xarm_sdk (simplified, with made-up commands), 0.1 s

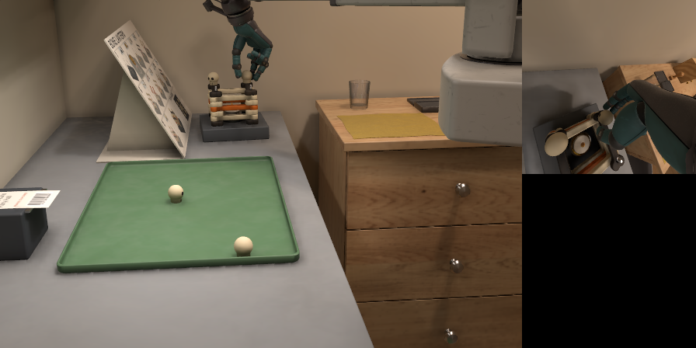R 687 -360 140, 11 22 -97, -42 -88 -25, 34, tips 16 23 122, 24 72 123, 6 72 123, -8 29 72, -18 31 64. Base. Camera -7 1170 431, 38 -87 -31, -92 -39 -2
arm.set_servo_cartesian([687.4, -360.0, 139.6, -165.7, -0.1, -25.5])
arm.set_gripper_position(307)
arm.move_thumb(15.6, 23.5, 121.8)
arm.move_index(24.0, 71.9, 123.1)
arm.move_middle(6.0, 72.4, 123.0)
arm.move_ring(-7.8, 28.7, 71.6)
arm.move_little(-17.6, 31.2, 63.6)
base.move(0.0, 0.0, 0.0)

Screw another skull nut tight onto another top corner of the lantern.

arm.set_servo_cartesian([687.1, -361.0, 140.1, -166.6, -0.7, 5.1])
arm.move_thumb(15.9, 23.4, 121.8)
arm.move_index(23.9, 72.1, 123.1)
arm.move_middle(6.6, 71.9, 123.0)
arm.move_ring(-8.2, 30.0, 74.8)
arm.move_little(-17.6, 32.2, 69.4)
base.move(0.1, 0.1, 0.0)
